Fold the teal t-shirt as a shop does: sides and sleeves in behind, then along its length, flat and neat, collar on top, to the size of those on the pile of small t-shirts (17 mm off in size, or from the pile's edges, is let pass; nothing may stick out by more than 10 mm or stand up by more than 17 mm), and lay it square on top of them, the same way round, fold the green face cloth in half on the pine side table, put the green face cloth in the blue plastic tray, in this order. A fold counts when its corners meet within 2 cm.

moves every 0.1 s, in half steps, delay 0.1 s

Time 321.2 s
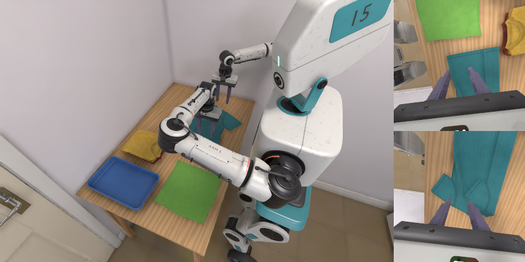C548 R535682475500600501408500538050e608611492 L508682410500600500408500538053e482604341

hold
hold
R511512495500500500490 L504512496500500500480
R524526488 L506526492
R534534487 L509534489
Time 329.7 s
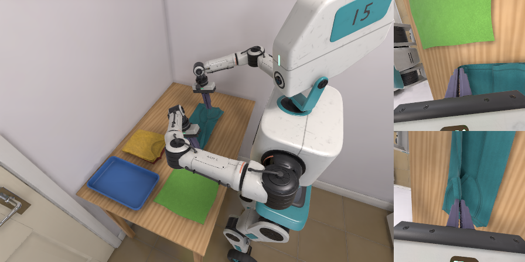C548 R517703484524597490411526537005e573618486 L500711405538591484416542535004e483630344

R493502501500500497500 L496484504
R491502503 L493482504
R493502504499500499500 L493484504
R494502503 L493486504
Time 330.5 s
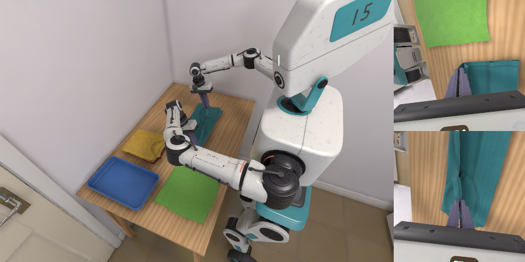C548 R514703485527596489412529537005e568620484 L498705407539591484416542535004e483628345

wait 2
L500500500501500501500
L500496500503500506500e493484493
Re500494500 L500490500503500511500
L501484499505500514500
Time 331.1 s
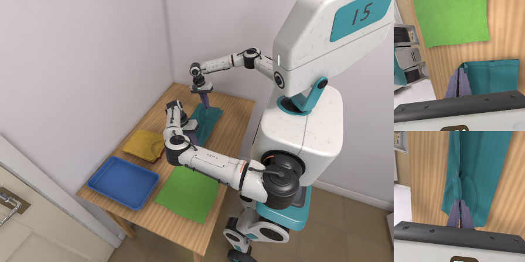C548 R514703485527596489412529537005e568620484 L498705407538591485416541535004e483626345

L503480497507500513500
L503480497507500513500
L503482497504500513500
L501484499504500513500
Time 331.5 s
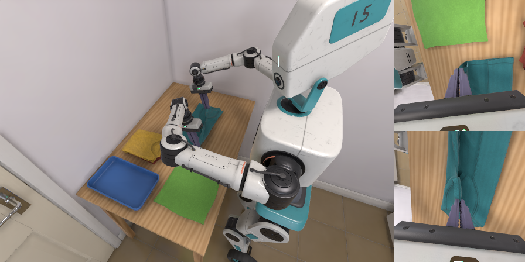C548 R514703485527596489412529537005e568619484 L498701406527596489412529537004e480621340

L500488500505500511500
L500492500
L501498499500500503500
hold
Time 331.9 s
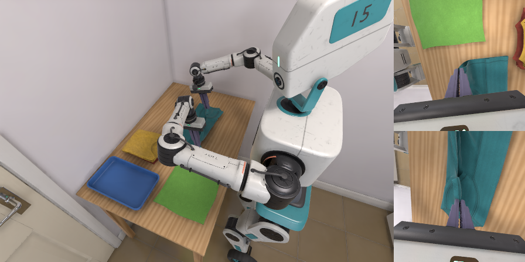C548 R514703485527596489412529537005e568619484 L498698406519598492410521538004e479617338

L500500500
hold
hold
hold
R499502501 L496504501499500496500
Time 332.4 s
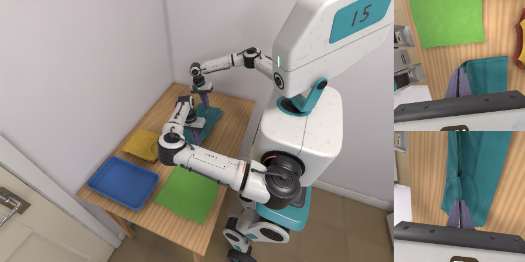C548 R514703485527596489412529537005e568619484 L498698406519598492410520537004e479617339

R494504503499500499500 L491510503499500493500
R493506504 L487514507497500491500
R491506505 L484516507496500493500
R491506505 L484516507496500493500
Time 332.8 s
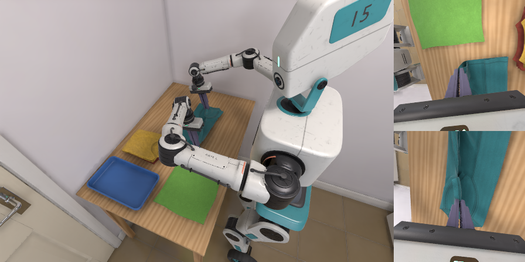C548 R513704485528595489412530537005e567620483 L497700407523597490411525537004e480620340

R490508504 L484518507497500491500
R490510504499500499500 L486518508497500491500
R490510504 L489518505496500493500
R491510503 L490518504496500493500
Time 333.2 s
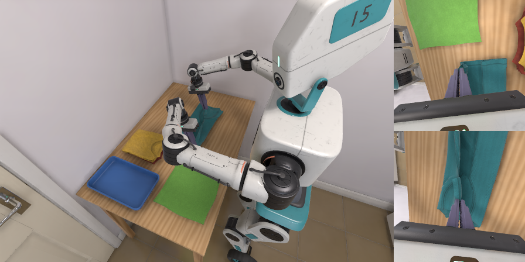C548 R511706486528595488412530537005e564621481 L493704409529595488412532536004e482624344

R493512504501500499500 L491520503497500494500
R491514505500500497500 L493520504497500494500
R491516503 L493520504497500494500
R493516504500500497500 L494520503497500491500
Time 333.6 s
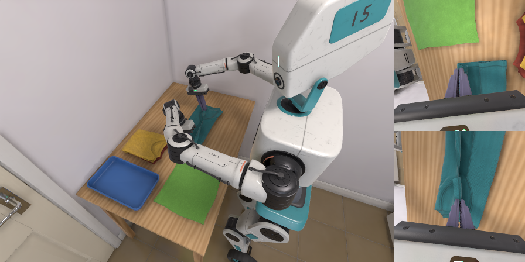C548 R509709487529595488413532537005e560624479 L491708409535593485414538535004e485629348

R493514504 L496518501499500493500
R494512503 L497516500497500494500
R494510503499500499500 L496514501496500496500
R497506503 L499508501497500497500
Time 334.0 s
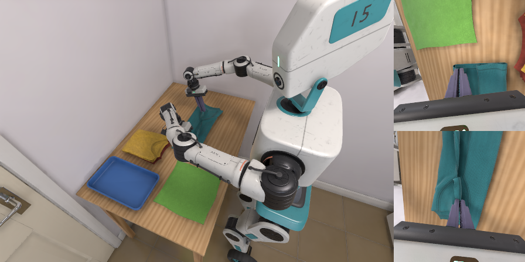C548 R508712488531594488413533537005e556626476 L490712410540590484417543535004e489633353

hold
R500500500
hold
hold
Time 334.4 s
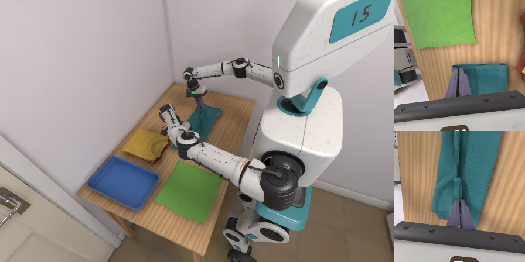C548 R508713488531594487413534536005e555627474 L490713410541589482417545534004e491634355

R504492499503500503500 L503494500503500506500
R511484495504500507500 L509484497504500510500e470472465
R519476491503500509500 L514476492505500511500e464464460
R521474488503500509500 L517474492505500511500
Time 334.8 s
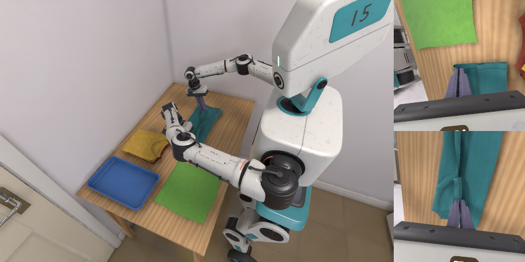C548 R509710487528595489412530537004e559625478 L491711410536592484415540535004e488631351

R521472488503500509500 L519474493505500511500
R523472486503500509500 L520476495505500511500
R526474486501500507500 L520482492505500511500
R526478486501500507500 L517488492505500511500
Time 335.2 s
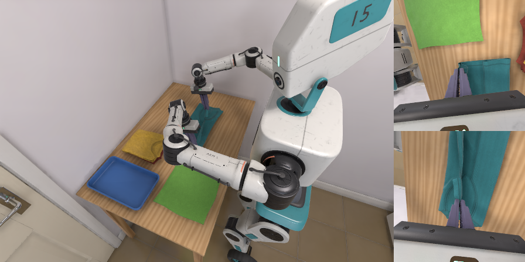C548 R514705485522597492410524537004e571619485 L495706408528595488412531537004e482624344

R526482486503500509500 L517494492504498510500
R529484487503500509500 L519498493504500510500
R530486485501500507500 L519500493504500510500
R533488485503500506500 L519502493503500509500
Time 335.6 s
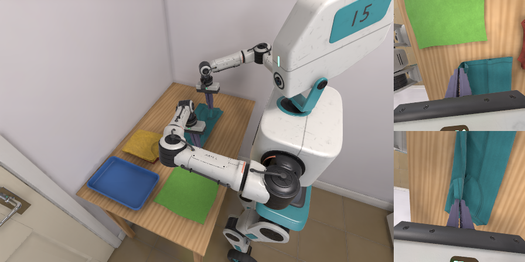C548 R519701482516599494409517538004e582616489 L499704406520598492410521537004e480620339

R534488484504500507500 L517502492503500509500
R534488484503500509500 L517500492504500510500e496482493
R533490485501500507500 L519500491504500510500e499478496
R534492487503500506500 L519500493504500510500
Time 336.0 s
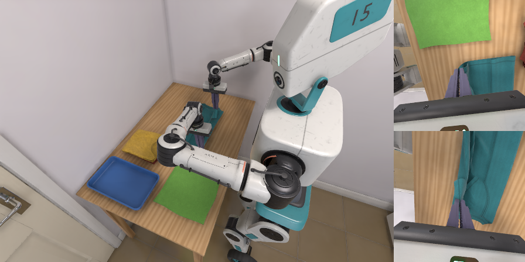C548 R528697478509600497408509538004e593614492 L504704405511599495408512538004e479617338

R531492487503500509500 L516502493504500510500
R527490488503500509500 L514500495504500510500
R523492489504500507500 L511500495504500510500
R520494492503500506500 L510500496504500510500
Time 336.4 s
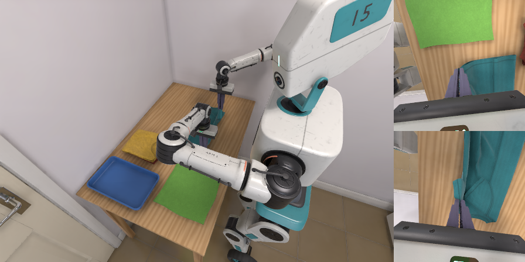C548 R534696475502600499408502538004e603614493 L507705403504600498408504538004e479614338

hold
hold
hold
R501500499500500500500
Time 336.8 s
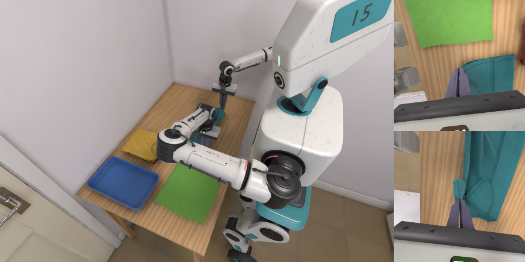C548 R536695474500600500408500538004e607615492 L508705403500600500407500538004e479613338

hold
hold
hold
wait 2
R499500501497500494500 L500502500495500489500
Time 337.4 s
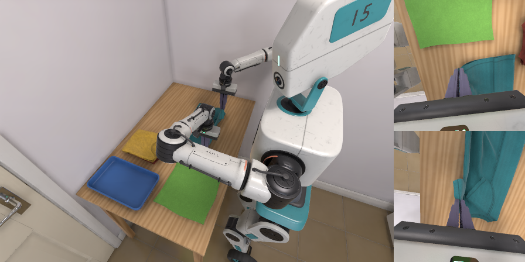C548 R536695474500600500408500538004e608615492 L508705403500600500407500538004e479613338

R497502500496500490500 L500502500489500474500
R496502501495500489500 L500502500487500469500
R496502501495500489500 L500502500487500469500
R497500503496500487500e465490498 L499502501488500470500
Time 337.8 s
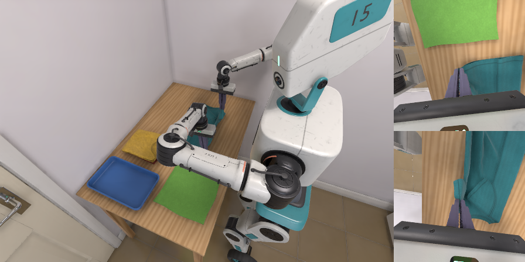C548 R536695474506600497408507538004e604614493 L508705403515599493409517537004e479618338

R494500503496500487500 L496502501489500469500
R491500503496500487500 L497502500488500467500
R491502503495500489500 L497500503488500470500
R489504505496500490500 L494502503491500481500
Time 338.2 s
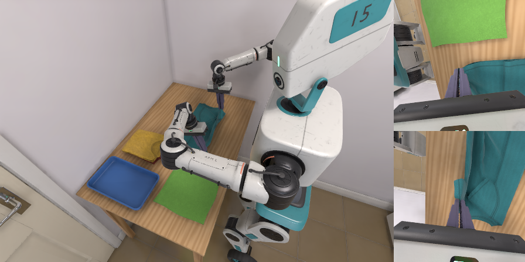C548 R534695475516599494409517538004e596613492 L507705403539591484416542534003e481626341

R484506507497500491500 L491502503496500493500
R479508507497500494500 L490504504499500496500
R476510509497500494500 L486504505
R473512512497500494500 L489504505499500496500
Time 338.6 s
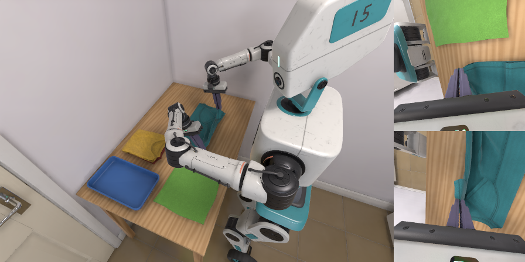C548 R531697476522597491410524537004e588614491 L506706404548585480421552532003e484630345

R470514512497500494500 L489504505
R470516512499500493500 L487506504497500497500
R471516513499500493500 L486504505497500497500
R473516512497500494500 L489504505499500496500
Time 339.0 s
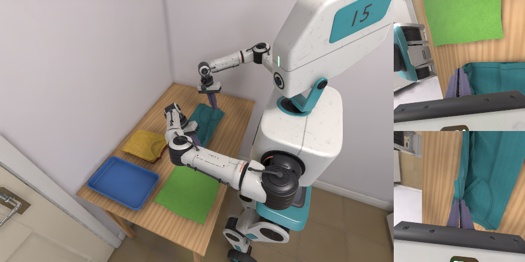C548 R525700479528595489412530537004e579616488 L503707405550584479422555532003e486632348

R474516511499500496500 L491506505499500496500
R476516509499500496500 L491506503
R476516509 L490506504499502501500
R476518509 L489506505497502503500
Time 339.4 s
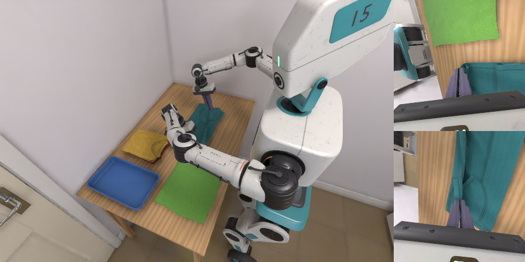C548 R519703481532594487413535536004e570619485 L501708406553582478424557531003e489633352

R477520511501500499500 L490506504
R477520511 L490508504497500503500
R479520509 L490508504
R479518509500500500500 L493506504497502500500
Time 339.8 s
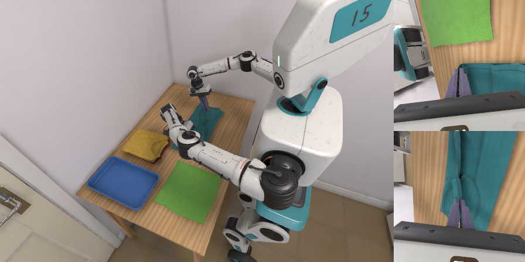C548 R514707483533593487414536536004e563622480 L498709407551582476423557531003e492634356

R480518508499500499500 L494506503497502500500
R483516508 L494506503
R487512507501498499500 L494502500497500503500
R493506501 L497500500
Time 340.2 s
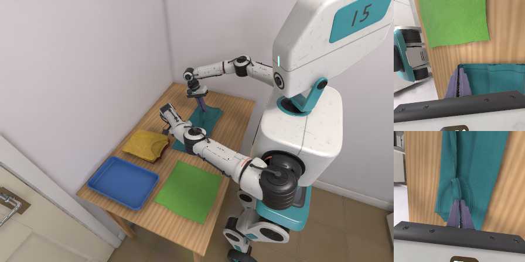C548 R510711485534593486414537536004e556626476 L497710407551582475424557530003e498636361

R497502500
hold
hold
hold
hold
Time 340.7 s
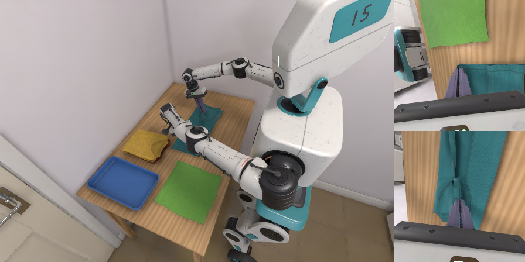C548 R509712485534593487414537535004e554627474 L497710407550582474423557530003e499636362

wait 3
L500498500501500499525
L499496501
L499496501500500500500
L499496501
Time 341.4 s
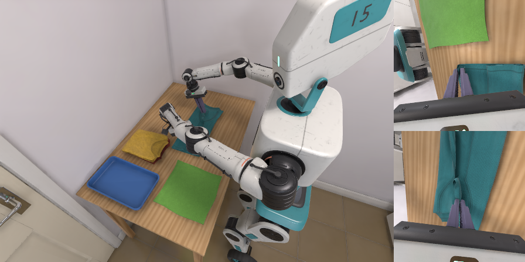C548 R509712485534593487414537535004e554627474 L496710408551582474423557530018e499636362

hold
hold
hold
L499500501
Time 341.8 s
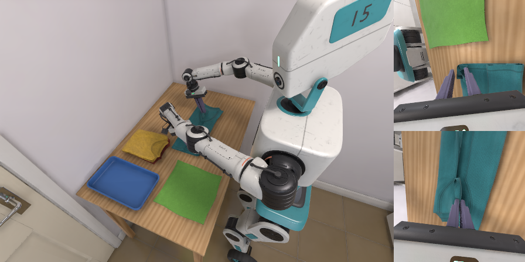C548 R509712485534593487414537535004e554627474 L496710408551582474423557530028e499635363

L493494504504500504505
L489488505508500512500
L481482507510498513500
L483478511511498512507
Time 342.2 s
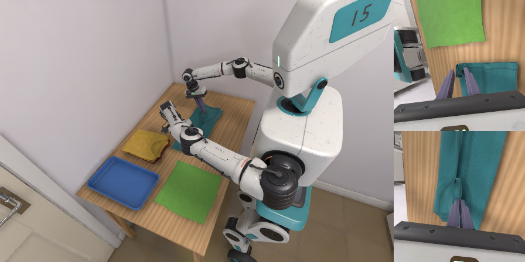C548 R509712485534593487414537535004e554627474 L495708408547585476421553532028e494633358

L483476511511498512500
L481476509511498512500
L481478509510500513500
L484478512507500516500
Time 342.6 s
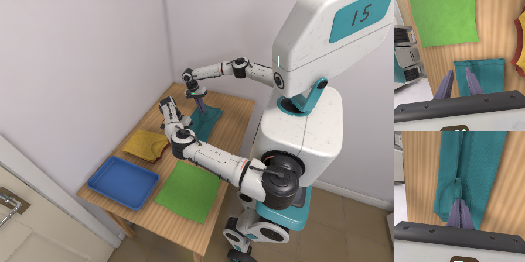C548 R509712485534593487414537535004e554627474 L490703411538591485416541535035e487628351

L486474514505500517500e492462491
L487474515508500517503e490462493
L487476515508500517500e492470491
L488478517508500517505
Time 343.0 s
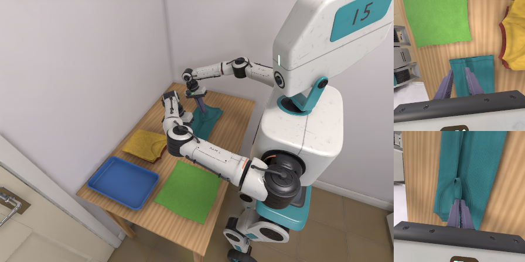C548 R509712485534593487414537535004e554627474 L487697414525596490411527537035e485620349

L490478515507500519500
L491482511507500516500
L494490506504500510500
L497498503
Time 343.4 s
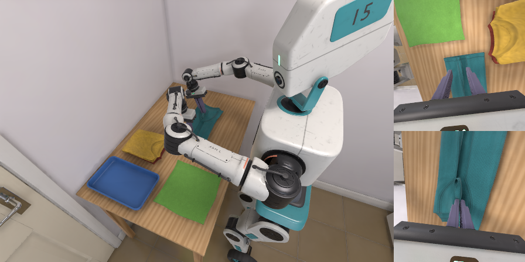C548 R509712485534593487414537535004e554627474 L485693417513599495409514538040e484615347

hold
hold
hold
R497500500499500499500
R496500501497500497500
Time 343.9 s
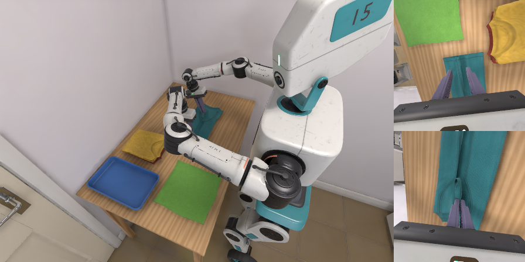C548 R509712485534593487414537535004e554627474 L485693417512599495408514538040e484614347

R493500501499502496500
R492500500
R492500500500500497500
R493500501499498499530
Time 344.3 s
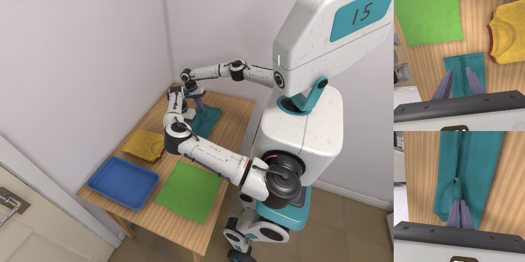C548 R507712485536592485415539536004e550629470 L485693417513599495408514538040e484614347

R493498501499500499500
R496494501
R496494501
R497494503
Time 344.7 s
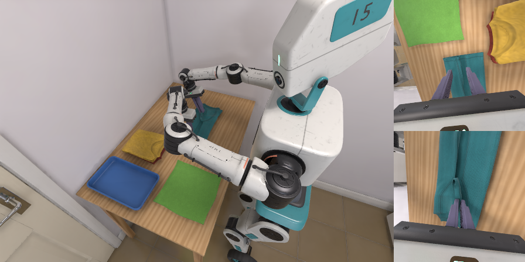C548 R506711485538591484416541535017e547630466 L485693417513599495408514538040e484614347

R496494501
R496492501
R496492501
R494492503501500501505
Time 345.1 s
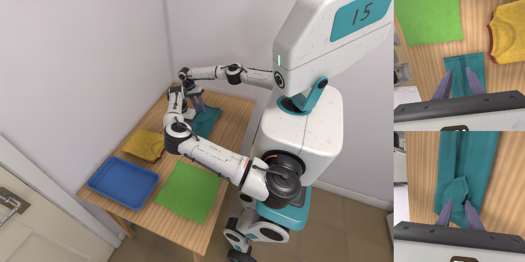C548 R505710486537591484416541535034e545630464 L485693417513599495408514538040e484614347

R489490505503500506500
R486484508504500510510
R483476508505500511500
R480474508504500513512
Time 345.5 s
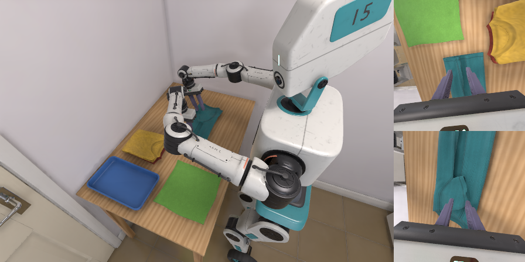C548 R503708487535593486415538536034e547627467 L485693417513599495408514538040e484614347

R480472508504500513500
R486470505505500511500
R493468501507500513500
R503468497505500514504
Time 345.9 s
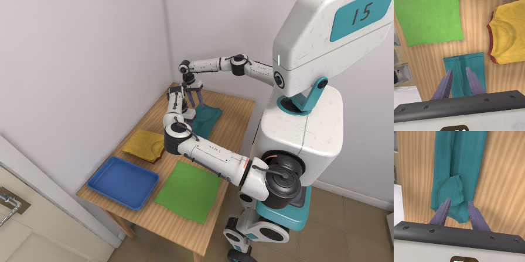C548 R499701488525596490411527537050e552621473 L485693417513599495408514538040e484614347

R509466492504500513500
R512462489504500513500
R515460483504500513500
R517460481503500511504
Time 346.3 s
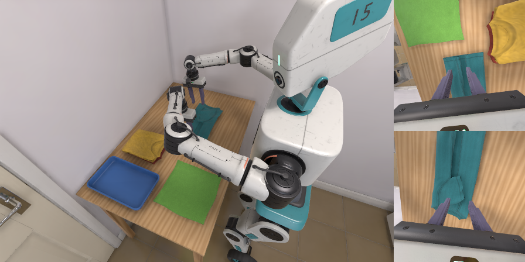C548 R500694487515599495409516538054e564614481 L485693417513599495408514538040e484614347

R517464481503500511500
R516466482504500513500e545476518
R514470486505500511500e541478514
R510476490504500510500e535486511
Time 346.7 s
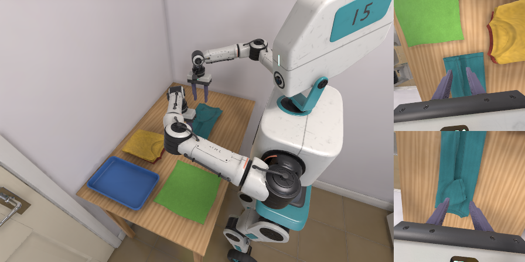C548 R504685483505600498408505538058e575609487 L485693417513599495408514538040e484615347

R506488494
R501496499499500501505
hold
R500500500500500500500
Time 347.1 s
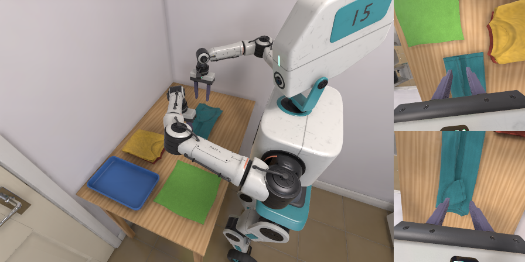C548 R505682482500600500408500538058e580607488 L485693417513599495408514538040e484615347

R500500500500500500497
hold
hold
R499500499 L499500499
